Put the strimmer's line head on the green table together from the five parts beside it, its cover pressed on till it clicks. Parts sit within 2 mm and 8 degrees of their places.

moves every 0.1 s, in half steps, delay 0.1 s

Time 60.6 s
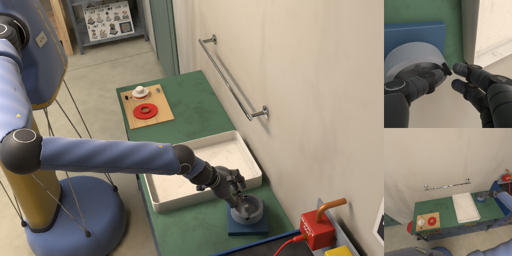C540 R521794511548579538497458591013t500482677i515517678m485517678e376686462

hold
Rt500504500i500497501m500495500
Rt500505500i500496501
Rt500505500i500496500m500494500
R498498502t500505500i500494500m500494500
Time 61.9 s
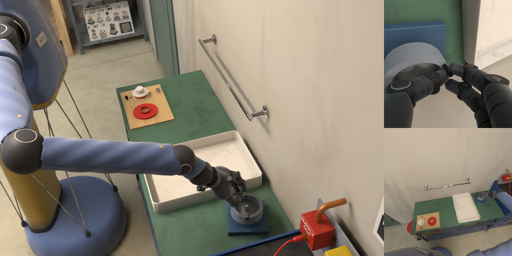C540 R521794511548579538497458591000t500490676i515511678m485505677e376686462

hold
R500478502500508502500e502490502
R503464504500516502500
R507466505501528504500
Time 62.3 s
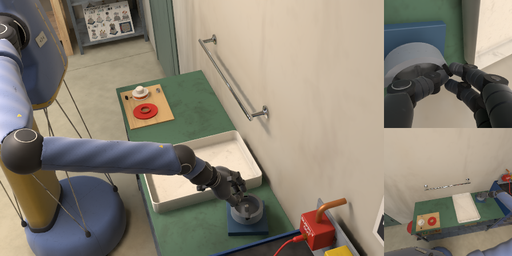C540 R521792511549579537500458591000t500490676i515511679m485505677e375684462

R509482507503536506500
R513492508503540504500
R513498508503540504500
R513500506502538502500
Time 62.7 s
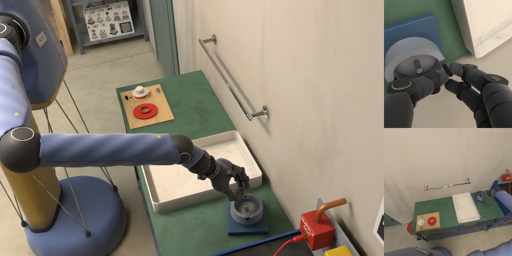C540 R524789512554580525524457587000t500490676i515511679m485505677e376685462

R509504507502534500500
R505516503502526500500
R503522504502518498500
R503514504502510498500
